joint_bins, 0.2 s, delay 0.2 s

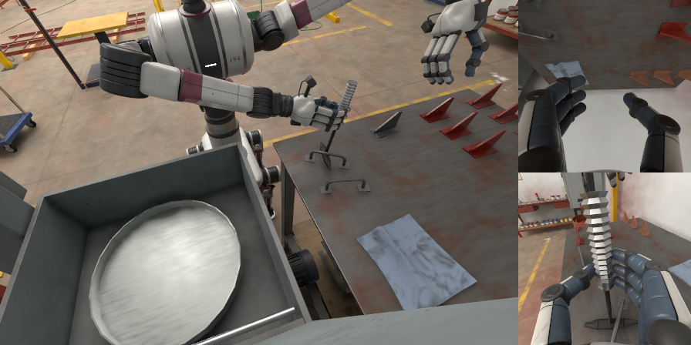R joints 117 -3 64 97 -24 20 48, 496 307 189, 25 94 -23, 97 -25 0, 20, tips 0 -20 144, 23 17 146, 0 18 146, -23 18 146. L joints 161 65 41 81 -73 -75 -88, 599 530 303, 48 0 -88, 9 99 5, 54, tips 0 37 145, 23 -35 146, 0 -35 146, -23 -35 146. Torso joints 185. Camera 980 -55 616, -63 14 -76, 30 95 -8

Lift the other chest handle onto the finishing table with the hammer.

128 128 128 128 128 128 128 11 128 128 128 128 128 128 128 128 128 128 128 128 128 128 128 128 128 128 128 111 128 128 128 128 128 128 128 128 128 128 128 128 128
